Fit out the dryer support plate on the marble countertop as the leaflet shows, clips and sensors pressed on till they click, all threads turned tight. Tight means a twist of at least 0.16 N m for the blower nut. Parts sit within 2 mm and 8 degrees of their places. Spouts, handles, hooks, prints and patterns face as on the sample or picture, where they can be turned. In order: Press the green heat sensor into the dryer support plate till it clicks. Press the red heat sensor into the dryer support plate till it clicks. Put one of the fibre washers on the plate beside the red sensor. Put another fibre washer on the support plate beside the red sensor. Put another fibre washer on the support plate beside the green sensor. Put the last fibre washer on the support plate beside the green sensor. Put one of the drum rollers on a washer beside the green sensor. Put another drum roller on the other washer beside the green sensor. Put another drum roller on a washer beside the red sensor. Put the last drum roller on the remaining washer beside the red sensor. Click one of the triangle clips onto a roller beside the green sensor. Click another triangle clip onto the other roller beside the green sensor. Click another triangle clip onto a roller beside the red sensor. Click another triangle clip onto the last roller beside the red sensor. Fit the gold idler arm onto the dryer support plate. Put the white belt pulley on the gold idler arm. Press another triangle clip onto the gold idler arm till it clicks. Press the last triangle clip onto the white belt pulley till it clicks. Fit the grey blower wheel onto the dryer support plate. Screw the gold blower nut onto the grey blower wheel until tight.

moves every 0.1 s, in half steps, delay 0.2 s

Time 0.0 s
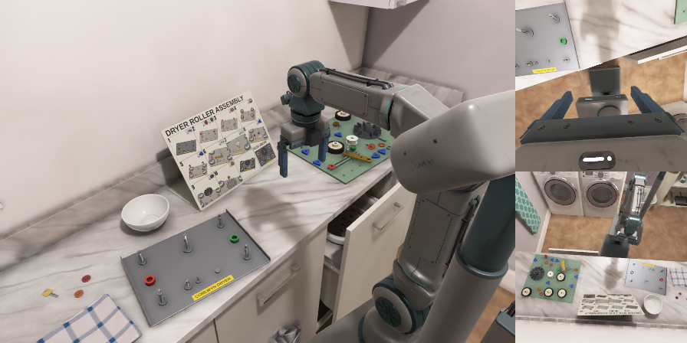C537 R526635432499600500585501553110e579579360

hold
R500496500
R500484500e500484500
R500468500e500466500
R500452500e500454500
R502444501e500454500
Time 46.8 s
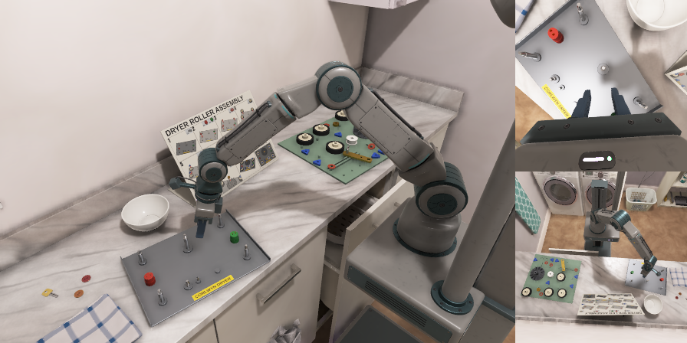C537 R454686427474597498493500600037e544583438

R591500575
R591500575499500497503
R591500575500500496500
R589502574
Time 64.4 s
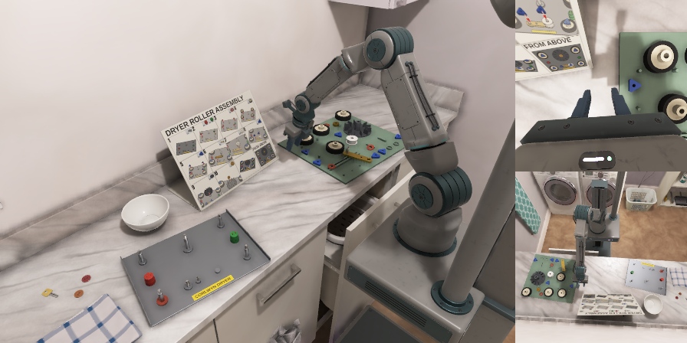C537 R529689545481595526574496568038e584576478

R560500600503516503500
R560500600503516503500
R561500603503516503500
R559498602503516503500
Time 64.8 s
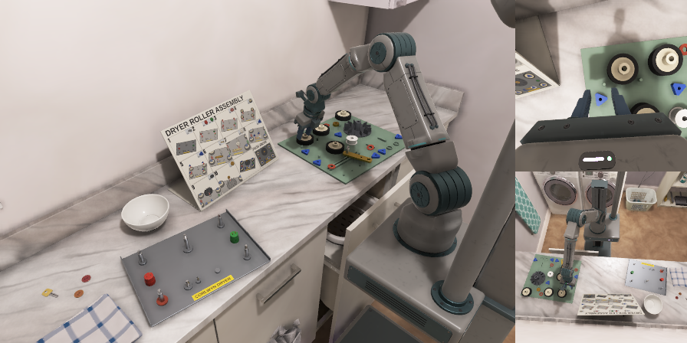C537 R540689563482594529580496560038e590582487

R561500603503518503500
R561500603503516503500
R561500603504516502500
R559500602505516503500
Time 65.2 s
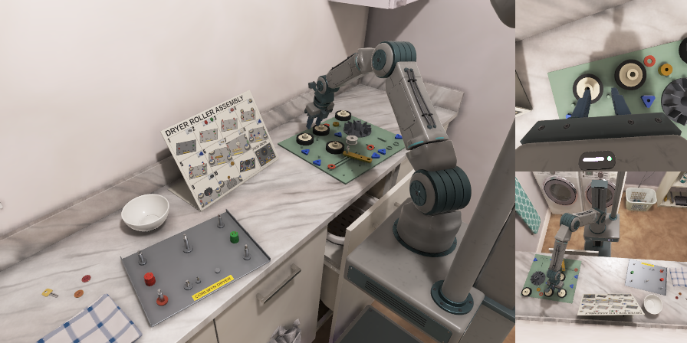C537 R554689586483593533587498549038e595591497

R558506599505518504500
R557516592503518503500
R540532567
R520540538502504501500
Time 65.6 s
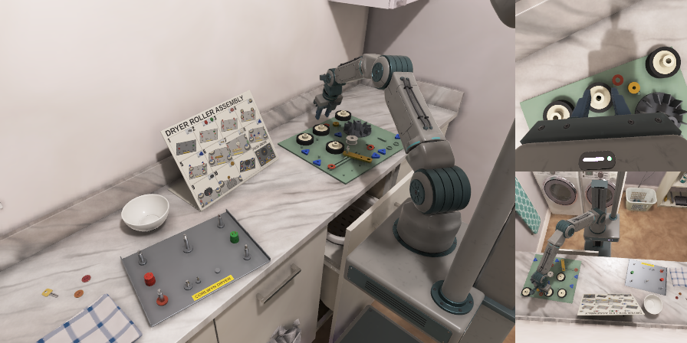C537 R567690607485592537592499538038e599604506

R505534513
R501520503
hold
hold
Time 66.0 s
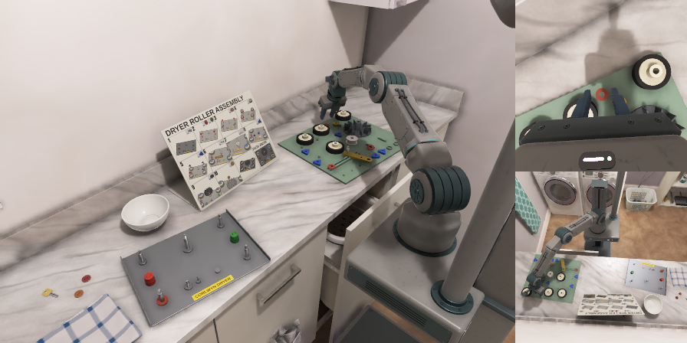C537 R573697616486592538594500534038e600617512

R500500500
hold
hold
R498514499500492500496
R498528499500484500500
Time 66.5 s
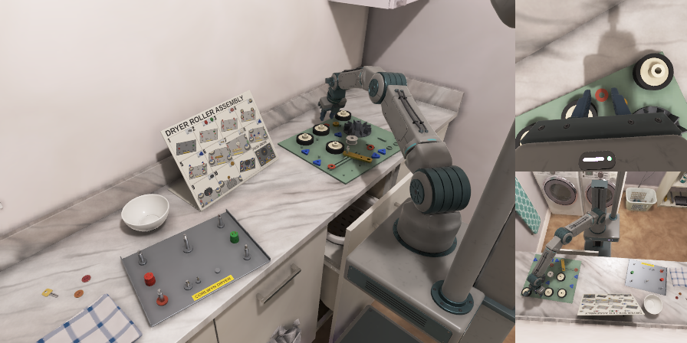C537 R572698616486591538594500534038e600618512

R500534500500486500500
R502528501500492500500
R500520500
R500512500
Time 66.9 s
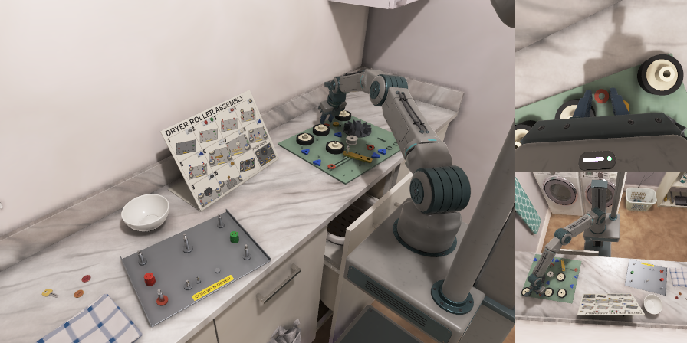C537 R572703616484591537591500541034e601620513

R500506500
hold
hold
R500502500500500500466
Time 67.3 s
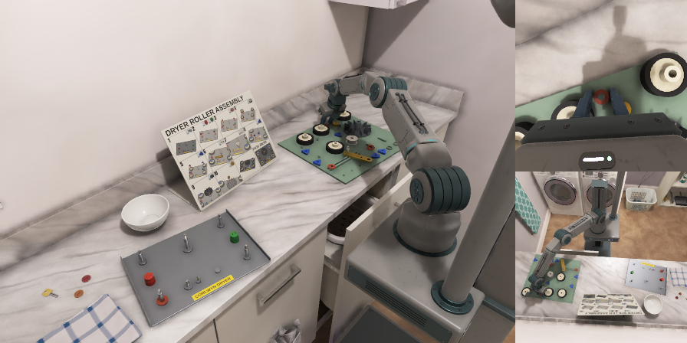C537 R572705616483591537591500542034e602622514

hold
hold
hold
hold
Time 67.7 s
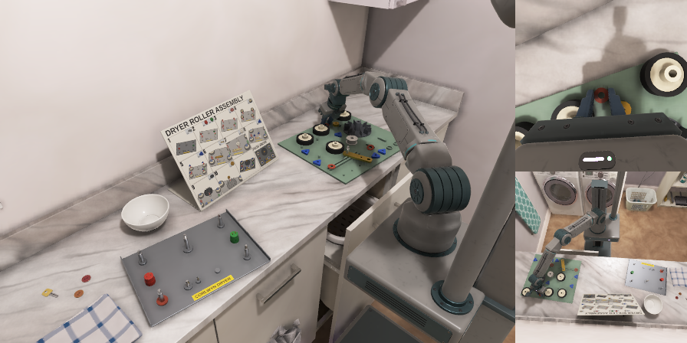C537 R572705616483591537591500542026e602622514

hold
R500478500
R497452497
R489420486500498500500
R475414469500496500500
R453438443500492500500
R436474420500486500500e492420459
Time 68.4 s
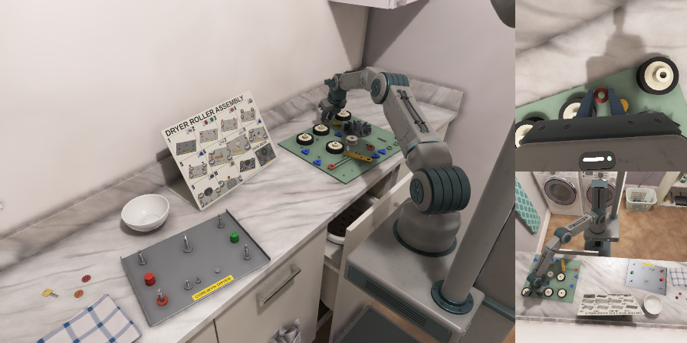C537 R572697615483591537591500542026e602617512

R424496406500484500500e490428460
R423498405500484500500e483436459
R423498405498484499500e476444461
R424500406498484499500e474452462
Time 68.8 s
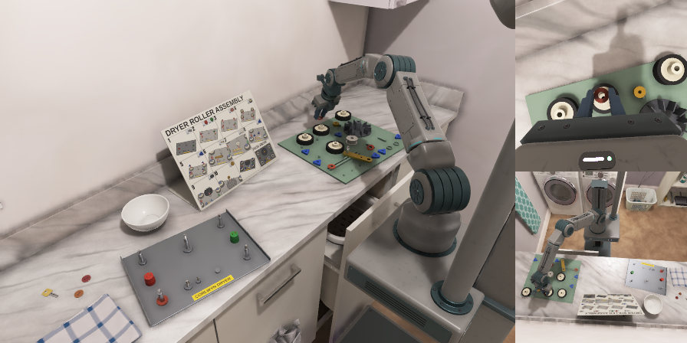C537 R562689604481591536588500548026e600600504

R424500406497484501500e472458461
R424500406499484502500e472462461
R424500406500484500500e469466462
R424500406500486500500
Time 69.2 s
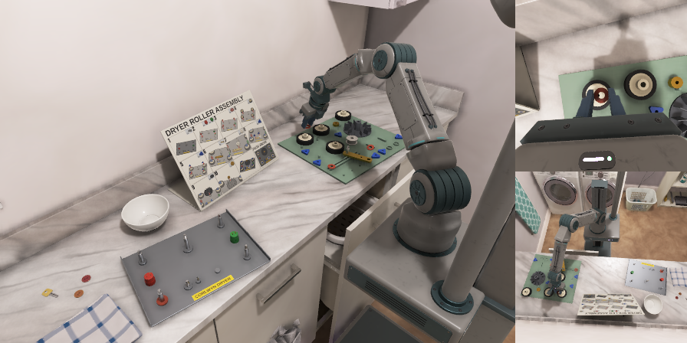C537 R544689582476591533581500559026e594590496

R424500406498486499500
R424500406500484500500
R424500406500484500500
R424500406499484502500
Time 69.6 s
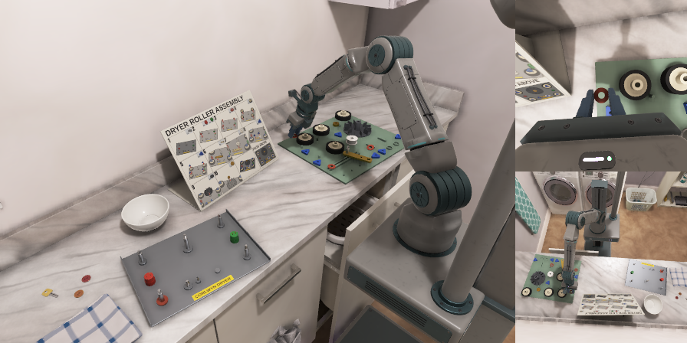C537 R528689563473591530574500567026e588583488

R424500406499484502500
R424500406498484499500
R424498408498486499500
R424498408500486500500
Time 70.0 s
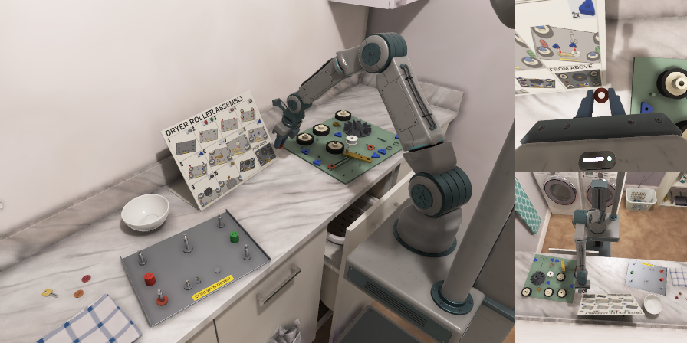C537 R513689543469591527566500575026e580579480

R424500406500484500500
R424500406500484500500
R424500406500484500500
R424500406500484500500
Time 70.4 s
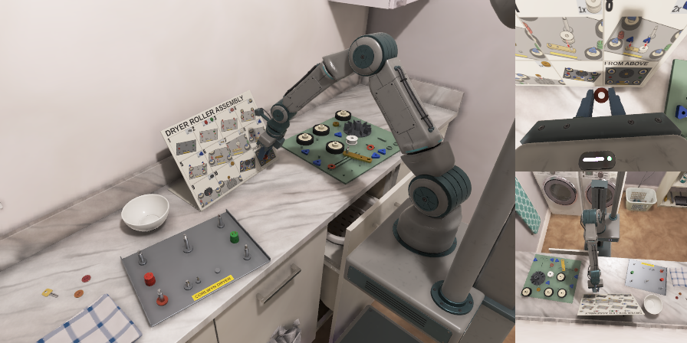C537 R497688524467591523558500582026e571577471

R424500406500484500500
R424500406499486502500
R424500406499486502500
R424498408500484500500
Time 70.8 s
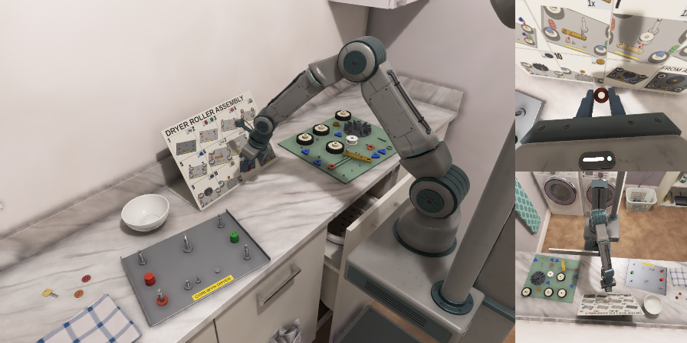C537 R482689505465592520548500587026e563577463

R424500408500484500500
R424500406500484500500
R424500406499484502500
R424498406499484502500
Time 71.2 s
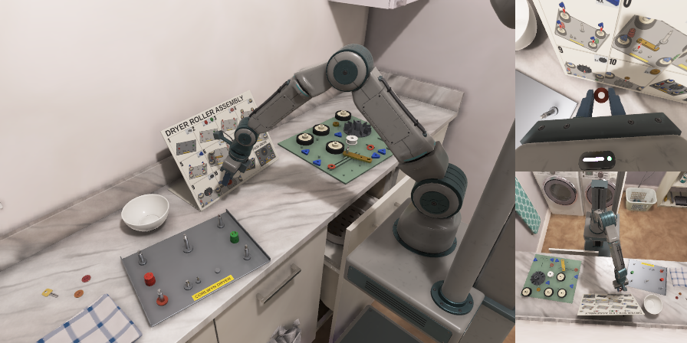C537 R466689486463592516539500592026e554580455

R424500406500484500500
R424500406500486500500
R423500405500486500500
R424498406499484502500
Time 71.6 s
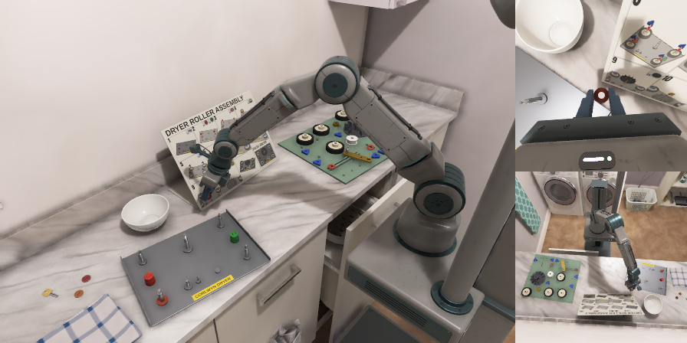C537 R453689469461591512530501595026e546585447

R424498406501484503500
R424498406502484501500
R423500405500484500500
R424500406500484500500
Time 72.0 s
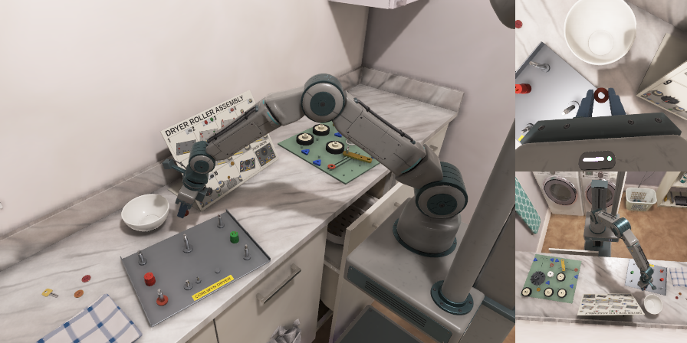C537 R435688447460591507518500598026e537593440

R424500406499486502500
R426500407499486502500
R440504424499488502500
R456508447500490500500
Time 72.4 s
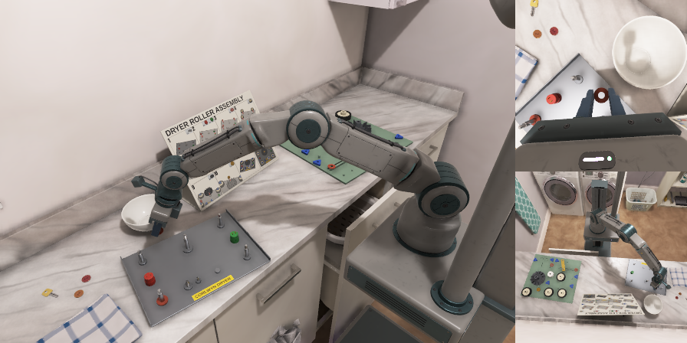C537 R420688428460592503507500600026e527606431

R477510474
R492512490
R498508499
hold
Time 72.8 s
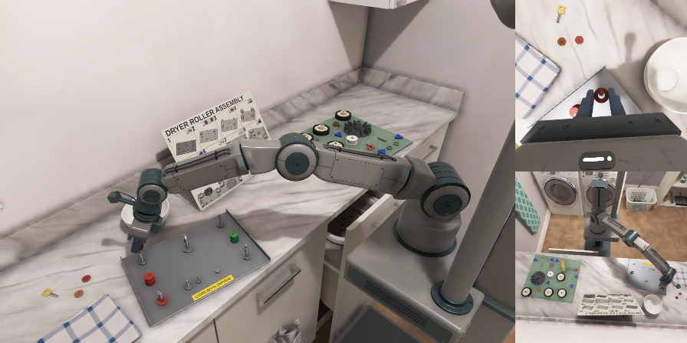C537 R411690416460592500501500600026e521622424

hold
hold
hold
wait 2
R502502501
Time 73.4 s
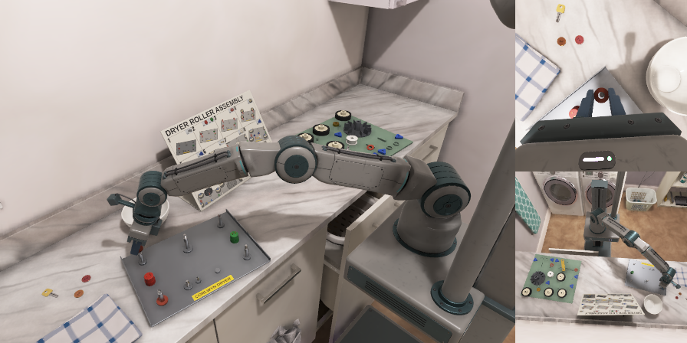C537 R410691416460592500501500600026e520623424

R504506502
R503512503
R501516503
R502520501
R500520500
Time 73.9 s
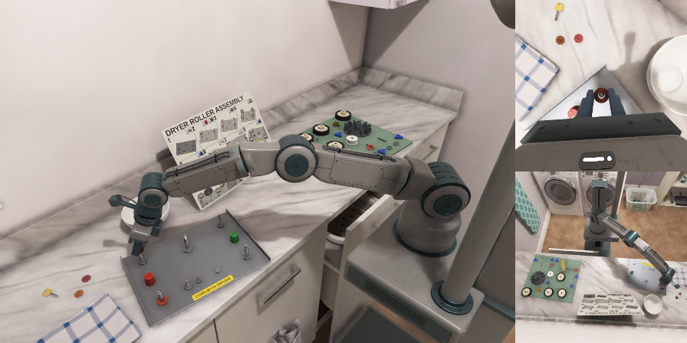C537 R410693416460591500501500600026e521622424

R500512500
R500504500
hold
hold
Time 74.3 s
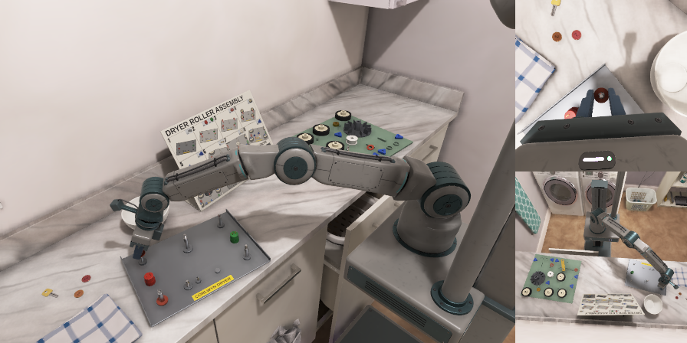C537 R410696416460592500501500600026e520624424

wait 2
R500514500
R500528500
R500536500
R500530500
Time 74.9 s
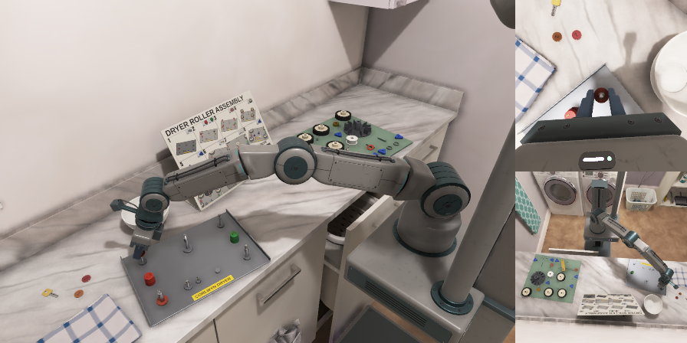C537 R410697416460591500501500600026e520624424

R502524501
R500514500500500500511
R500506500
hold
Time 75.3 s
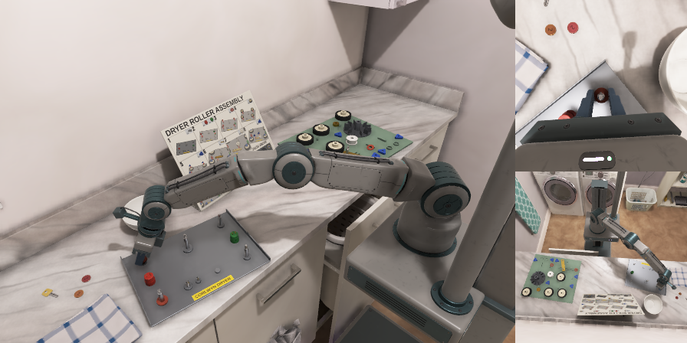C537 R410703416460592500501500600026e519628424

hold
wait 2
R502478501
R502452501
R508420506
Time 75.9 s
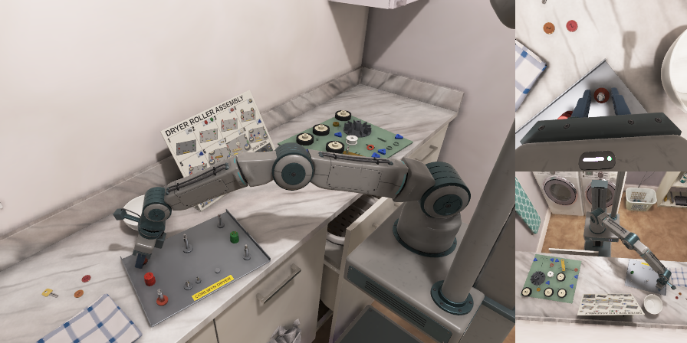C537 R410704416460592500501500600037e519628424

R520410514
R548428535502496496500e534404540
R577464557502492492500
R594488569502490492500
